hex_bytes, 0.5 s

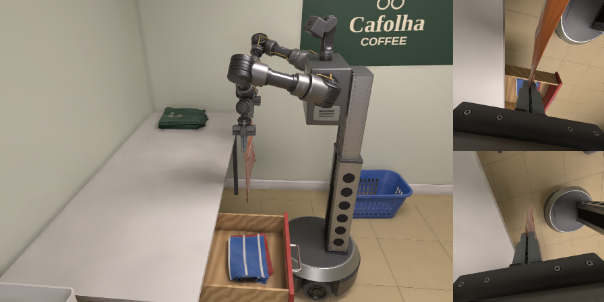R 124 705 1826, -1 100 1, 99 1 -16, 2. L 56 710 1380, -4 96 -26, 99 0 -16, 2. Base. Camera 1723, -2 46 89, 100 4 0

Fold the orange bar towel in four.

819551A218857FA7F4FFF881564A2B87982B7CEFFF800800800
